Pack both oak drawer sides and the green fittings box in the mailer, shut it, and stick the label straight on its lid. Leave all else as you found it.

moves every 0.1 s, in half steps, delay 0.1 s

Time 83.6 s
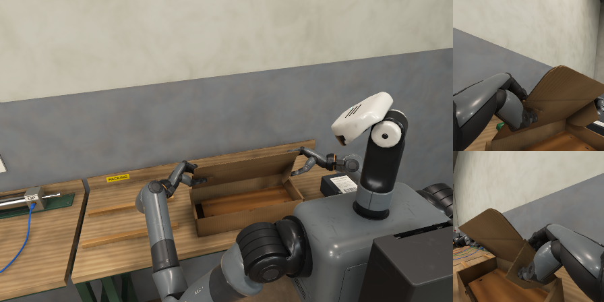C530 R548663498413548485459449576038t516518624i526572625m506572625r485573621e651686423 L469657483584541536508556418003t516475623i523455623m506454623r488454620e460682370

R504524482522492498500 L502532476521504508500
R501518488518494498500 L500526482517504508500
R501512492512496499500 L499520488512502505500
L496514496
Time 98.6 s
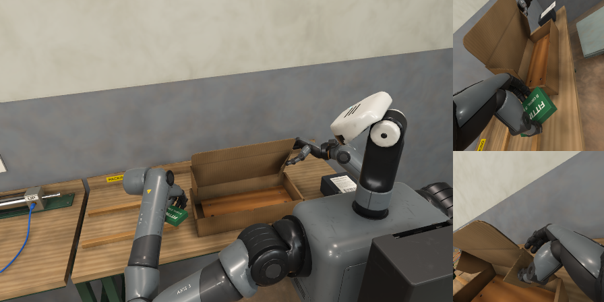C530 R544656508412543480468477592046t516515624i526578625m506578625r485578621e646683432 L447672451488598513435502424055t517494624i526422625m506423625r485427620e446659348

R492494517488506497500 L579502492498514500500
R493496509494504499500t502502499 L567502509498508498500
Rt502502499 L558502524500504498500
R498500500 L551502531
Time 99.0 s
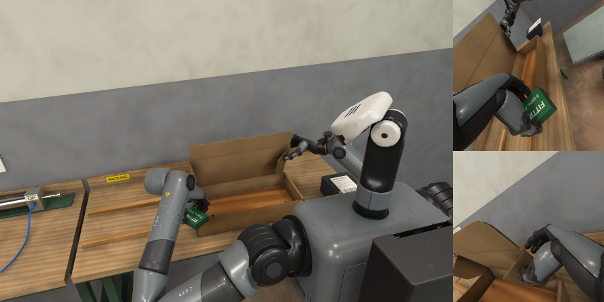C530 R543655511411542480472487595046t516516624i526578625m506578625r485578621e643682436 L462672448490599514427502431055t517494624i526422625m506423625r485427620e447660348

Rt502502500 L551502533
L549502531
Rt502501501 L545502529
L534502521
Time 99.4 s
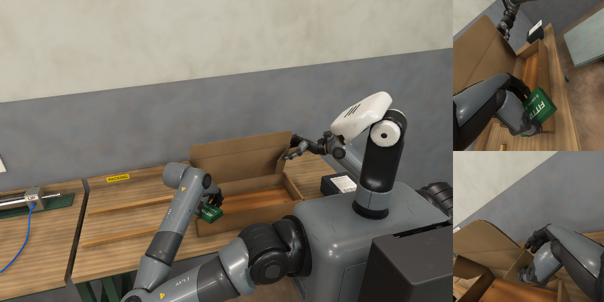C530 R543655511411542480472487595046t517516623i526578625m506578625r485578621e643682436 L475673456490599513427502432055t517494624i526422625m506423625r485427620e444658354

L523500514
L511500507
hold
hold
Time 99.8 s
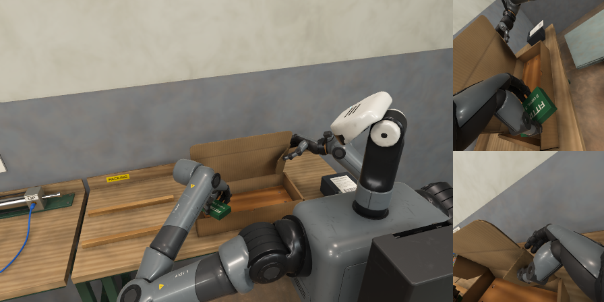C530 R543655511411542480472487595046t517516624i526578625m506578625r485578621e643682436 L481673460490599514427502432055t517494624i526422625m506423625r485427620e443657359

hold
hold
L505500513
L511500527
L521504550
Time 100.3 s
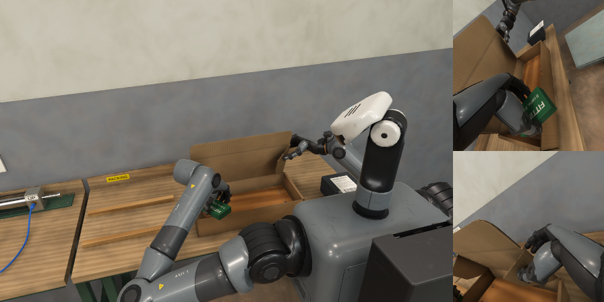C530 R543655511411542480472487595046t517516624i526578625m506578625r485578621e643682436 L481673461491599514427503432055t517494624i526422625m506423625r485427620e443657360

L528508567
L531512571502500500500
L533520570
L533532557
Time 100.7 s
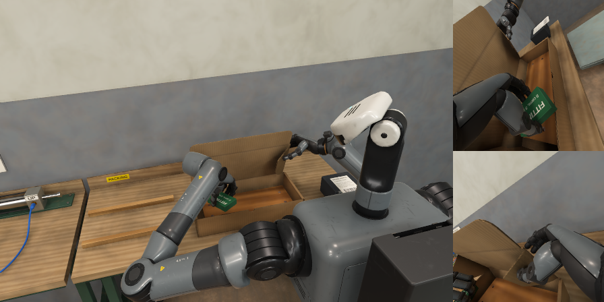C530 R543655511411542480472487595046t517515624i526578625m506578625r485578621e643682436 L486675472490599513426502432055t517494624i526422625m506423625r485427620e443656374

L532542545
L529548531
L524548520
L519544512
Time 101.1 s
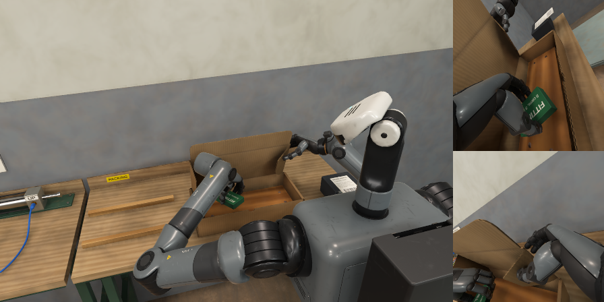C530 R543655511411542480472487595046t517515624i526578625m506578625r485578621e643682436 L494684484490599514426502433055t517494624i526422625m506423625r485427620e446660384

Rt500502500 L512540505
L506534501
L502528498
L500520500
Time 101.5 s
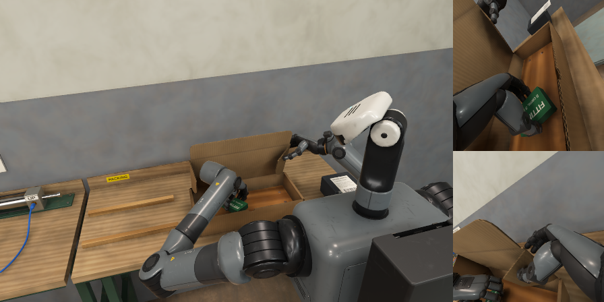C530 R543655511411542480472487595046t517515624i526578625m506578625r485578621e643682436 L497693485490599514426502433055t517494624i526422625m506423625r485427620e448664384

L500514500
hold
L500510500
hold
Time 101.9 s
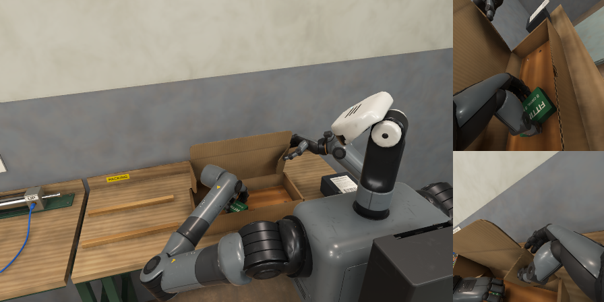C530 R543655511411542480472487595046t516516624i526578625m506578625r485578621e643682436 L497695485490598515426503432055t517494624i526422625m506423625r485427620e449665383

hold
L500500502500500500500
hold
hold
L498502500
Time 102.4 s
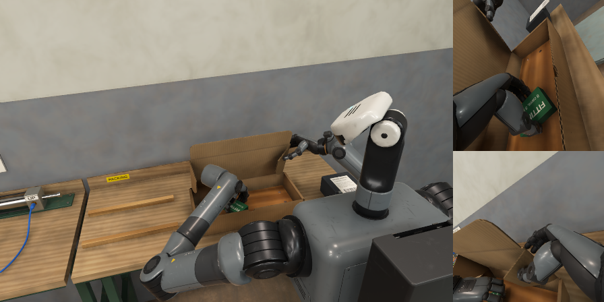C530 R543655511411542480472487595046t517516624i526578625m506578625r485578621e643682436 L497695486490598516426503432055t517494624i526422625m506423625r485427620e449665384

Rt501501499
L500500500500500500500
Lt500487499i500505499r500500501
hold
Rt501502500
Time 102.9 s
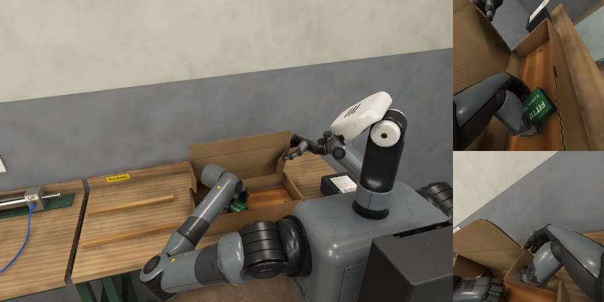C530 R543655511411542480472487595047t517515623i526578625m506578625r485578621e643682436 L497695486490598516426503432055t517494624i526422624m506423625r485427621e449665384

Lt500490500i500504500m500504499
Rt501502501 L498506500498500500500t500497500i500501500m500501500
L498512498496500498500t500501500i500499500m500499500r500499500
Lt500501500i500499500m500499500r500498500
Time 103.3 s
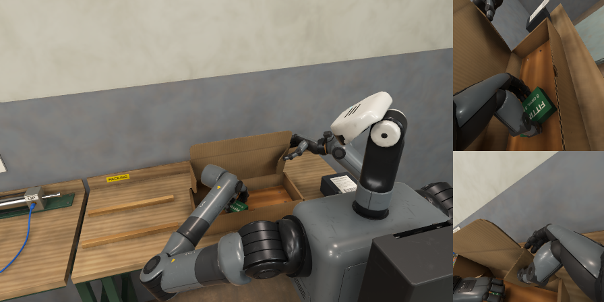C530 R543655511411542480472487595047t517515623i526578625m506578625r485578621e643682436 L497695486490598516426503432056t517495624i526421625m506423625r485427621e449665384

Lt500502500i500498500m500498500r500497500
Lt500502500i500498500m500498500r500498500
Lt500505500i501493500m500493500r499494500
Rt501502500 Lt500508500i501487500m500486500r499484500
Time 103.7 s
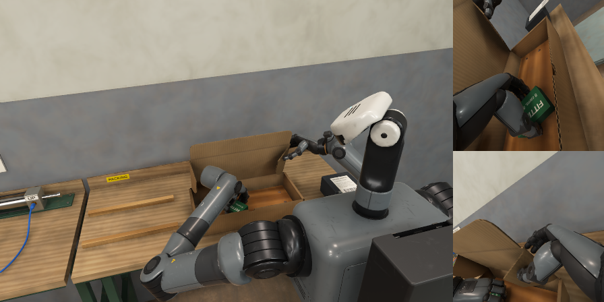C530 R543655511411542480472487595047t517515624i526578625m506578625r485578621e643682436 L497696485490599514426503432061t517497624i527419624m506420625r485423621e449665383

Lt500505500i501488500r499484500
Lt500501500
Lt500497500i500499500
hold
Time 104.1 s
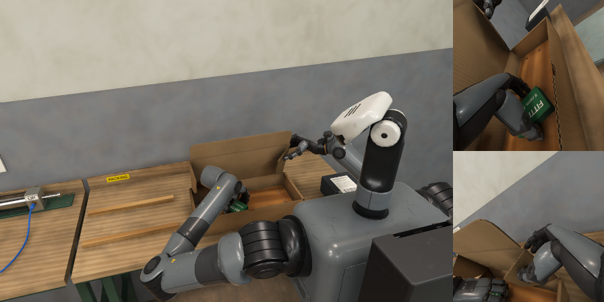C530 R543655511411542480472487595046t517515624i526578625m506578625r485578621e643682436 L497696485491599514426503432078t517501624i528407625m506407625r483406621e449665383

Lt500498500
L500494500
L498484500
L492462497
L485442492
L475432484
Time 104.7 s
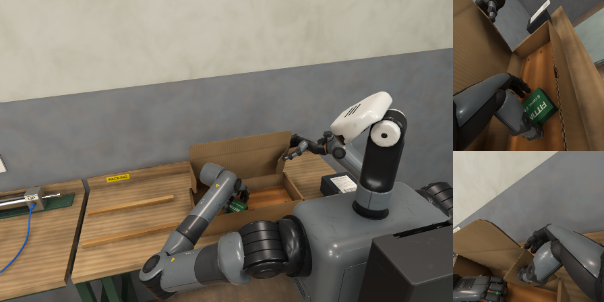C530 R543655511411542480472487595046t517515624i526578625m506578625r485578621e643682436 L497692485491599514426503432077t517500624i528407625m506407625r483406621e448664384

L469432471
Rt501502499 L462442456
L458454440
L453470425
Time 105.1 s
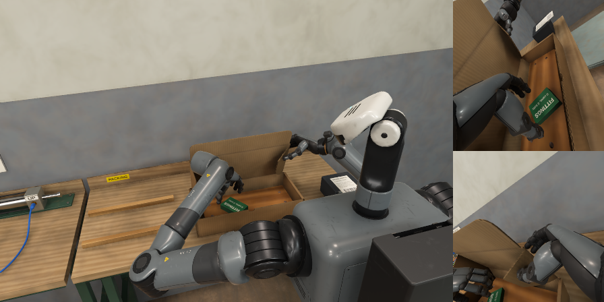C530 R543655511411542480472487595046t517515624i526578625m506578625r485578621e643682436 L490678479490598515426503432077t517500624i528407625m506407625r483406621e444657379

L450480419
L449484425498498496500e502500414
L448486435497496490500
Rt501502501 L446488453496490480500
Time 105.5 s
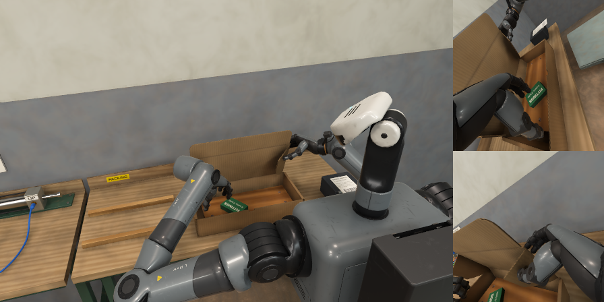C530 R543655511411542480472487595046t517516623i526578625m506578625r485578621e643682436 L479672463492599515427504432077t517500624i528407625m506407625r483406621e442654360

L447490471495486473500
L446490479495486469500
L448490481495486467500
L448490481495484467500
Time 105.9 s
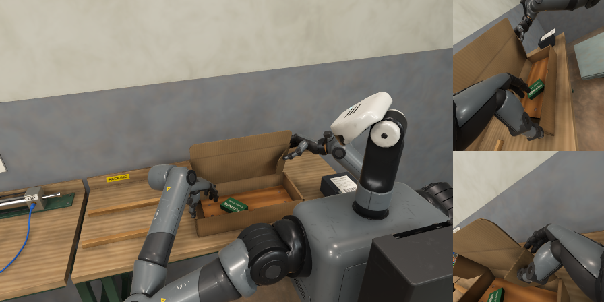C530 R543655511411542480472487595046t517516624i526578625m506578625r485578621e643682436 L470670455506599513433513427077t517500624i528407625m506407625r483406621e446659351

L449490483495484467500
L453488491495484467500
L458490500495486467500
L459490510495486467500
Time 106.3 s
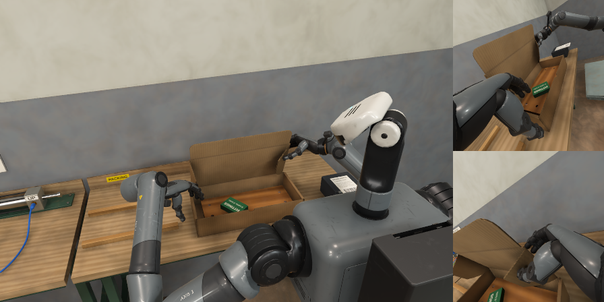C530 R543655511411542480472487595046t517516624i526578625m506578625r485578621e643682436 L459667451531594512450527418077t517500624i528407625m506407625r483406621e449664349

L462490516495484467500
L464490519495484467500
L464492519495486467500
L464492519495486469500
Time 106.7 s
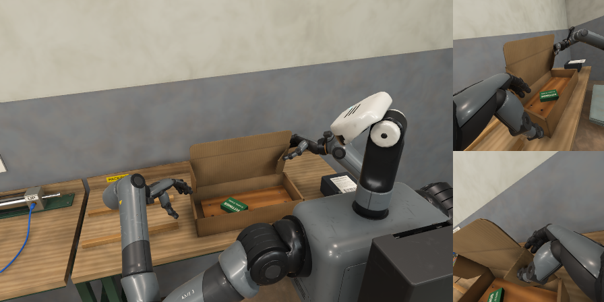C530 R543655511411542480472487595046t517516624i526578625m506578625r485578621e643682436 L451664454553584514467535412077t517500624i528407625m506407625r483406621e449666353

Rt500501499 L466492521497484470500
L468490523497484468500
L471490527495484467500
L485488547497484470500
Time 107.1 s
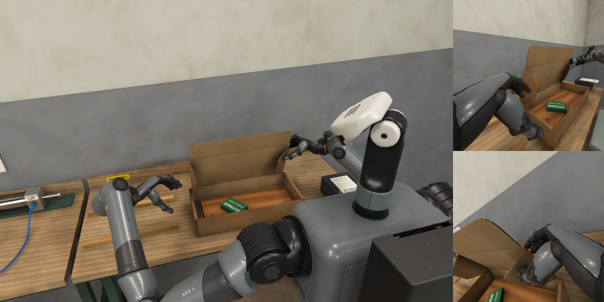C530 R543655511411542480472487595046t517516623i526578625m506578625r485578621e643682436 L444662459570569518486538409077t517500624i528407625m506407625r483406621e449667358

Rt501501500 L497488568497484468500
L508486583497484468500
L514486586497486472500e499500548
Rt501501501 L513488572496488478500
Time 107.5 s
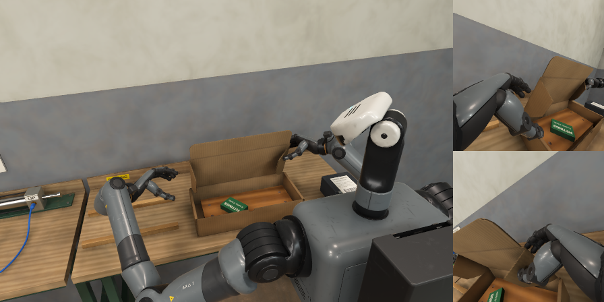C530 R543655511411542480472487595046t517515623i526578625m506578625r485578621e643682436 L443658473582551525506536407077t517500624i528407625m506407625r483406621e449669367

L510490547497492486500
L506496523
Rt501502500 L501498506500498498500
hold
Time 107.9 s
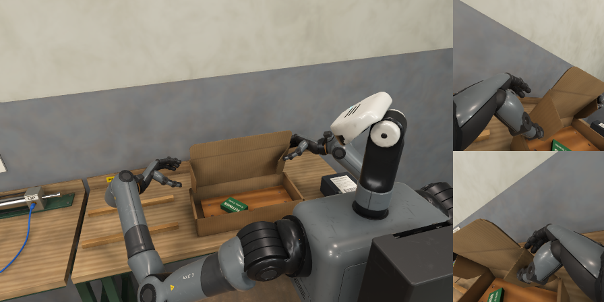C530 R543655511411542480472487595047t517515624i526578625m506578625r485578621e643682436 L446656484586542529515533407077t517500624i528407625m506407625r483406621e449668374

Rt501502500
hold
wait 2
L498502498
hold
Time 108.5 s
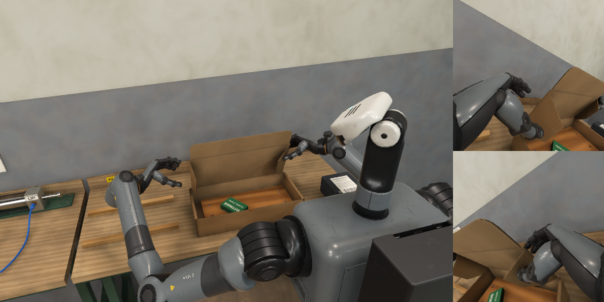C530 R543655511411542480472487595046t517515624i526578625m506578625r485578621e643682436 L445656484586541529516533407077t517500624i528407625m506407625r483406621e449669373

hold
hold
Rt500504500i500499500m500499500r500495500 L504500502t500495500i499505500m500504500r500505500
Rt500508499i500496499m500497499r501494500 L506498503
R498500502 L512498503t500495500i500505500m500505500r500505500
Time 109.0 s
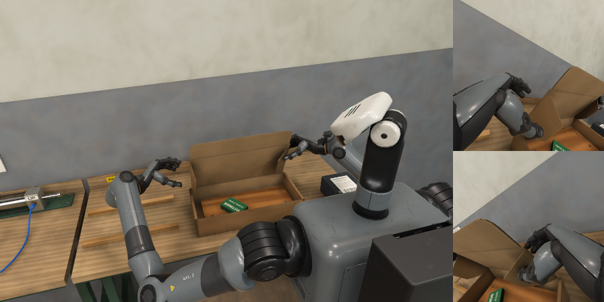C530 R543655511411542480472487595045t517516624i526577625m506578625r485575621e643682436 L446656484586541529516533407072t517498624i528410625m506409625r483409621e449669373

R498502502498500500500t501507499i500496500m500497500r500497500 L516498506t500495500i500505500m500505500r500505500
R498502502m500498500r500498500 L517498508t500495500i500505500m500505500r500505500
R498502504t500498501i500501501m500500501r500503500 L519498508t500496500i500505500m500505500r500505500
Rm500501500 L519498508t500496500i500505500m500505500r500505500
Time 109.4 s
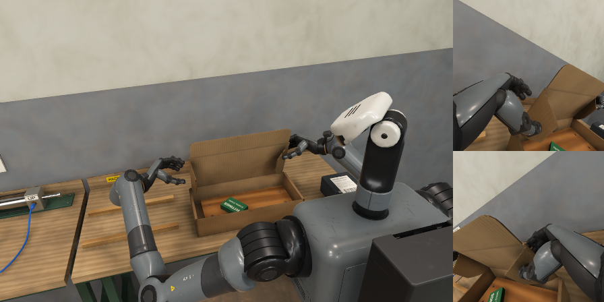C530 R543655511411542479472488595037t517521623i526573624m506574624r485571621e643682436 L449656485586541529516533407062t517493624i527415625m506414625r484414621e450669373

R496502502t500497500r500504500 L519498508t500496500i500505500m500505500r500505500
Rt500499500 L519496508t500496500i500505500m500506500r500505500
R498500502500502498500 L520498506t500496500i500505500m500506499r500505500
R498500502t500501500 L520498506t500496500i500505500m500506499r500505500
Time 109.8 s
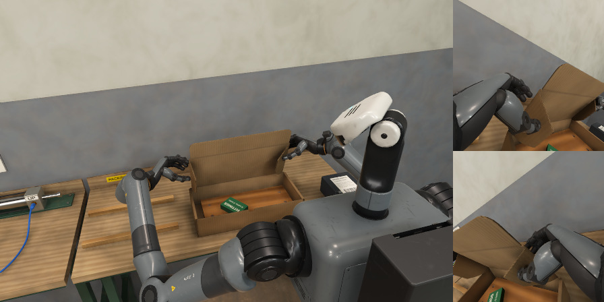C530 R543655512412542480472488595043t516516624i526575625m506575624r485575621e643682436 L454655487586541529516533407049t517488624i526422625m506421625r485421621e450670373

R498500500498500500500t501502500 L520496506t500496500i500505500m500506500r500505500
Rt501503500 L519496508t500496500i500505500r500505500
R498500500500500500500t501504500 L519498508t500496500i500505500m500505500r500505500
L519498508t500495500i500505500m500505500r500505500
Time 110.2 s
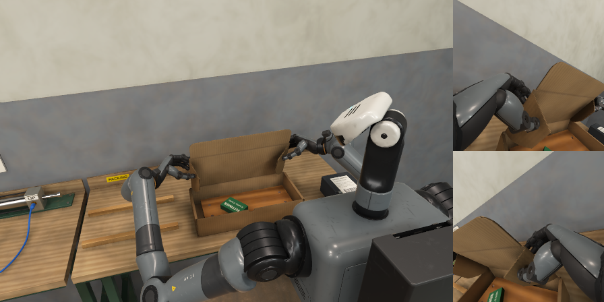C530 R543655512412542480472489595043t516516624i526575625m506575624r485575621e643682437 L458654488586541529516533407039t517484624i526428625m506428625r485427621e451670373

L520498506t500495500i500505500m500505500r500505500
Rt501503500 L522496506t501500500i500501500m500505500r500505500
Rt501504499 L521496508t501489498i500506499m500503499r500505500
L519496508t503476493i499512496m500505497
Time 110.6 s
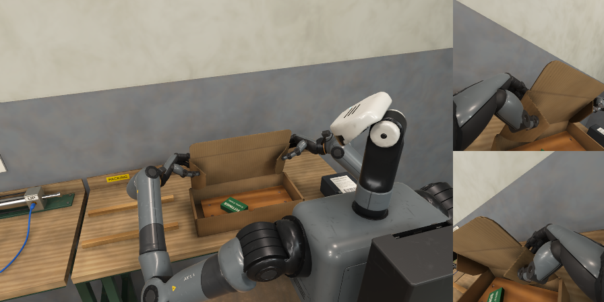C530 R542655512412543480472488595041t517517624i526575625m506575624r485575621e643682437 L462654490586541529516533407031t516480624i525432625m506433625r486434621e451671373

L518498506498500500500t504466489i499517494m500507496
L514500503t503475491i499515495m500507497
L510498501t501484495i499516495m500508499r500504500
Rt501504500 Lt501487495i499517494m500507499r501506500
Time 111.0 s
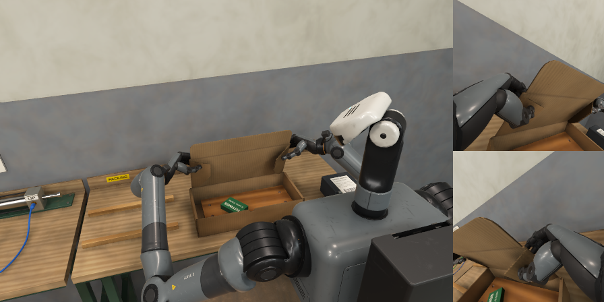C530 R542655512412543480472488595041t517518623i526575625m506575624r485575621e643682437 L465653491586541529516532407003t518460619i525441622m506439622r486436621e451671374

Lt502484494i499518494m500508498r501506500
R502502498504498500500 L506502497502500500500t502481493m500508498r500505500
R505504492508496501500 L507504493506502503500t502480491i499518493m500509497r500505498
R508508481516494502500 L509510487512504505500t502478491m500509497r500506498
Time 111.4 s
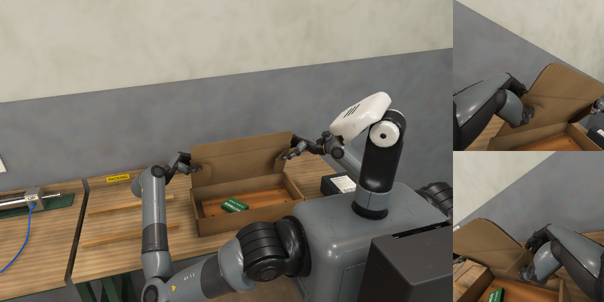C530 R542656511412543479471486595040t517519623i526575625m506575624r485575621e643682437 L465653491586541530516533407002t517462621i524444623m506443623r486442621e451671373

R509512473522492502500 L512514483516504506500
R511514469528490503500 L512518477520504506500
R511518469530488503500t501501500 L512520475521504508500t503476490i499517493m500509496
R511522469530488503500 L512522477521504508500
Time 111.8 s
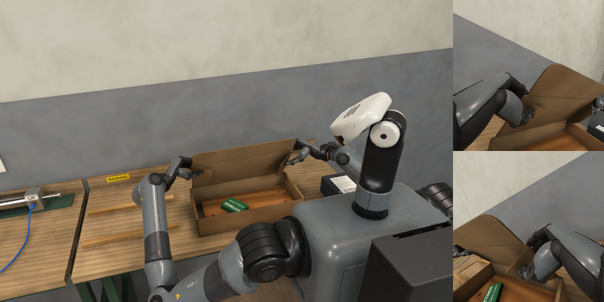C530 R544658505413545482466469589038t517520623i526575625m506575624r485575621e647684431 L466655486585541534513546412002t517463621i524445623m506444623r487444621e454676371

R511524471530488501500 L512524477521506508500
R511524471530488501500t500500501 L512526477521506508500
R511526473528488499500 L510526479521504508500
R508528477528490499500t500499500 L510526481521504508500
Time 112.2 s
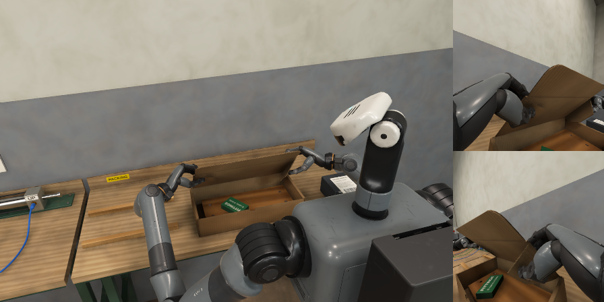C530 R547663498413548485459449576039t517520624i526575625m506575624r485575621e652684425 L467659481583540538507560421002t517463622i524445623m506444623r487444621e460682367

R506528480526492499500 L510524483519504508500
R506522484520494498500 L507520489513504507500
R503514490514494499500m500499500 L507514493510502505500
R502510496506496499500
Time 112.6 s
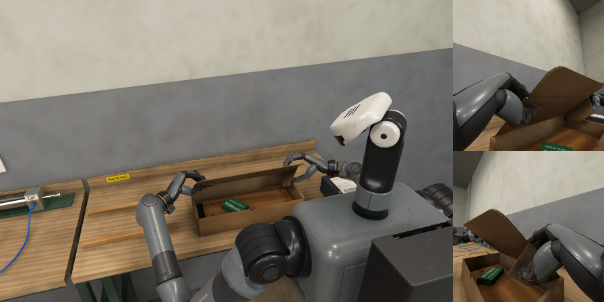C530 R548668494415551489455437563041t517519624i526576625m506576624r485576621e655685420 L468663477582539541502570429002t517464622i524446623m506445623r487444621e465686366

hold
R500502500m500498500 Li499514493m500509495
Ri500498499
R502502500t500497500i500501499m500501500r500503500
R510500501t500490500i501508499m500508500r499508500
